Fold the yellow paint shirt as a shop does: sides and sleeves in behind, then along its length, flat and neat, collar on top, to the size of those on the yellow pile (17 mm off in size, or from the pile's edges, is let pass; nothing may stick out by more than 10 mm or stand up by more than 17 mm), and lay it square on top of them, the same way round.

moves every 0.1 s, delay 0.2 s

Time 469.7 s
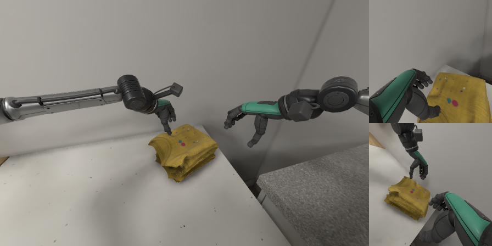C532 R543564336481597513440478577070t515504625i521589625m504589625r487589622l473590609e622536249 L489570359528595515483520404059t515490624i521416625m504416625r487416622l472413610e400529278 E498522

R509494507 L509502493511516500500
R509494507 L509501493511515500500e493504495
R508494507 L508501494511515500500e494502495
R508495507 L508501495510515500500
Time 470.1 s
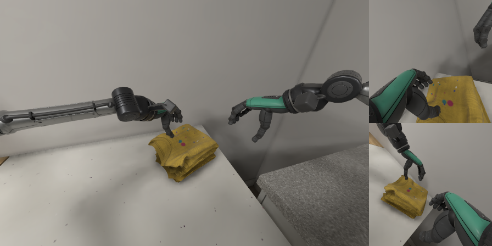C532 R546561339481597512439478577070t515504625i521589625m504589625r487589622l473590609e622535250 L493571356532592524462535414059t515490624i521416625m504416625r487416622l472413610e397532276 E498522

R508495506 L508501495510514500500
R508496505 L507501495509513500500
R507496505499500499500 L507500495509512500500
R506496505 L506500496508511500500
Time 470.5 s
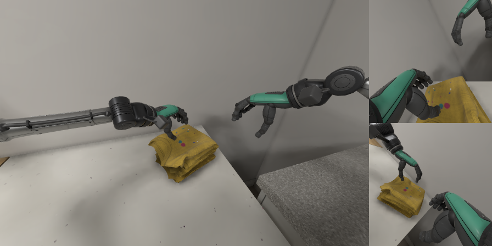C532 R549560341481597512439478577070t515504625i521589625m504589625r487589622l473590609e622535250 L496571355536588529448545428059t515490624i521416625m504416625r487416622l472413610e395533275 E498522

R506496505 L506501496507510500500
R506496504 L505500497506509500500
R505497503 L504501497505508500500
L503500498503505500500
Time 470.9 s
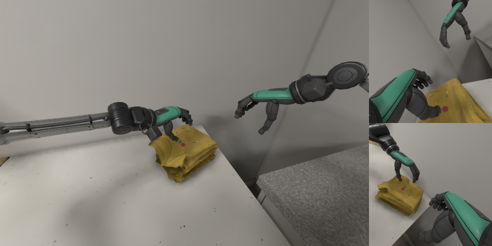C532 R552558344482598511439480577070t515504625i521589625m504589625r487589622l473590609e621535251 L499572353541585533436553444059t515490624i521416625m504416625r487416622l472413610e395531275 E498522

L501500499
R500499500
hold
Lt501500500i500499500
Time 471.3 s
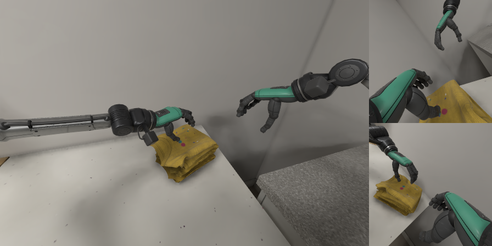C532 R553558344482598512439480577070t515504625i521589625m504589625r487589622l473590609e621535252 L499572353543584534434554448059t515490624i521416625m504416625r487416622l472413610e396529275 E498522

Lt516492501i500489499m500495501r500499500
Lt542472495i502476496m500482502r500489500l499497499
Lt553448479i504457484m500457495r499473498l496489496
Lt536433461i504458478m500442479r497458488l491474486
